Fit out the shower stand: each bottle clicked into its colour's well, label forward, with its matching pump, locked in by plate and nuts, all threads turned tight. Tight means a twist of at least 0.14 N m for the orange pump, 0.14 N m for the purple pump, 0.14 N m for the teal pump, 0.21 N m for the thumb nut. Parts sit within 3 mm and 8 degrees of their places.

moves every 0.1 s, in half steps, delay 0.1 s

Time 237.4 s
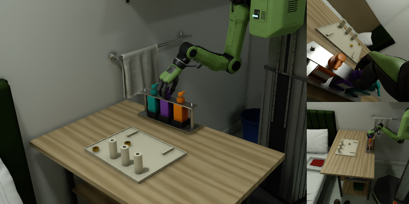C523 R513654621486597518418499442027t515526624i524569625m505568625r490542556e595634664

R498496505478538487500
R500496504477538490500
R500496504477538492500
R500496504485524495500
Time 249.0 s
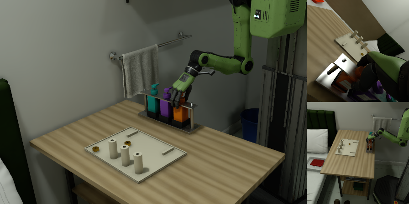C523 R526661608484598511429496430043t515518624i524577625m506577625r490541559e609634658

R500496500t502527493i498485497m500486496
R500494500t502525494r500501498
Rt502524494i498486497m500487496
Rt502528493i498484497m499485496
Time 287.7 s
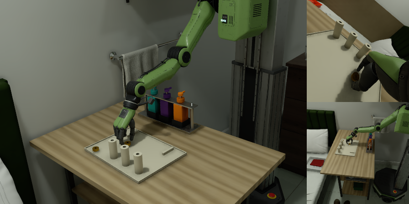C523 R465683568503600504436505423024t515520624i515574626m506544574r490540566e529614635

R500502500
R500500500
hold
hold
Rt500505500i500495500
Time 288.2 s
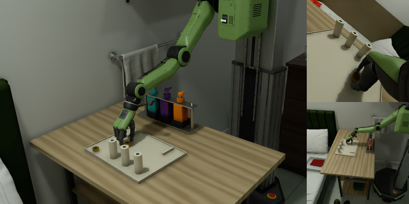C523 R465684568503600504436505423024t515520624i515574626m506544574r490540566e528613635

Rt500512500i500488500
Rt501507499i501494499
Rt500502500i500497500
Rt500503499i500494499
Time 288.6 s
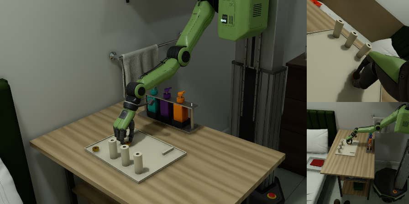C523 R465684568503600504436505423013t515527624i516567625m506544574r490540566e528613635

Rt501511498i501486497m500500498r500500498
Rt502519494i503479493m500500497r500500497
Rt502522493i503479492m500500497
Rt502522493m500500497r500500497
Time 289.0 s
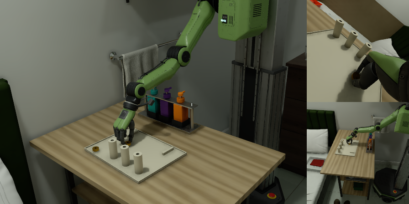C523 R465684568503600504436505423011t515528624i515563625m506544572r490540564e528613635

Rm500500497r500500497
Rm500500497
Rm500500497r500500497
hold
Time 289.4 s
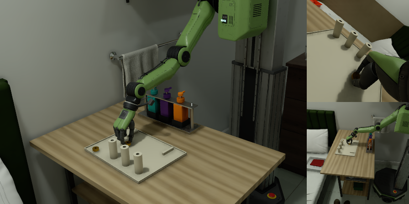C523 R465684568503600504436505423010t515528624i515563625m506544568r490540561e528613635

R500498500m500500497r500501497
R500490500
R500482500m500500497r500501498
R500474506
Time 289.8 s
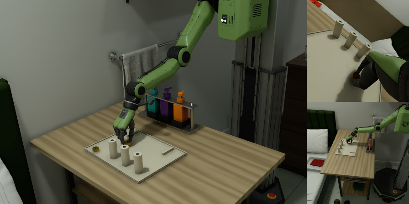C523 R465683568503600504436505423010t515528624i515563625m507544565r490541557e528613635

R500470515502502499500
R500470537501506497500m500501499r500501499
R500470554499510498500
R503472572499514498500
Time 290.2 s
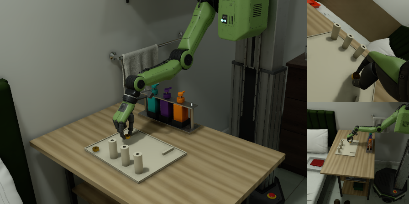C523 R465677573504600504434506425011t515528624i515563625m507545563r490542556e531618638

R505468578500516500500
R510466578500516500500
R510468574500516500500
R508474557499514498500
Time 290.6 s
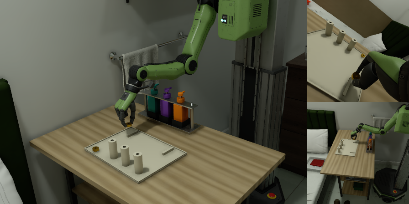C523 R467671588504600503426505433011t515528624i515563625m507545563r490543556e538628648

R506482541499512498500
R504490520
hold
hold
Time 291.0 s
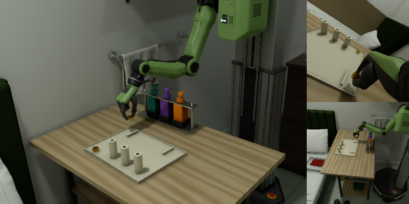C523 R468667595505600502422505438011t515528624i515563625m507545563r490543556e541632654

hold
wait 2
R499500503 B500500496
B500500481
R499500503500500500500 B500500462
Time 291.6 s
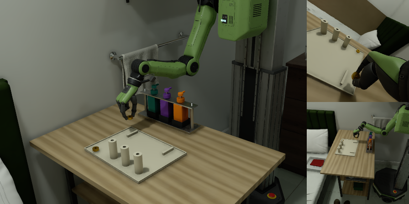C523 R468667597505600502421505438011t515528624i515563625m507545563r490543556e541631654

B500500447
B500500445
R501498502 B500500454
B500500473
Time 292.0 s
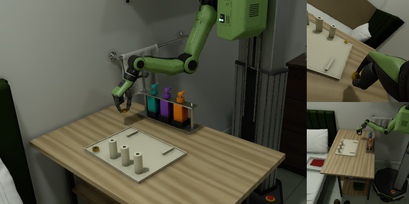C523 R461667618505600501413505450011t515528624i515563625m507545563r490543556e541631663

R501500497
R500500496
hold
hold
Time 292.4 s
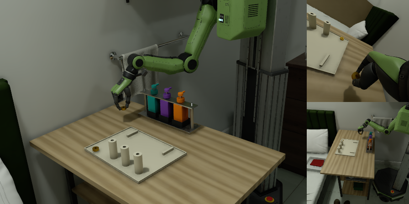C523 R460667622505600501412505453011t515528624i515563625m507545563r490543556e542632667

Rt501521493i504479493r500501500
hold
R500500500
hold
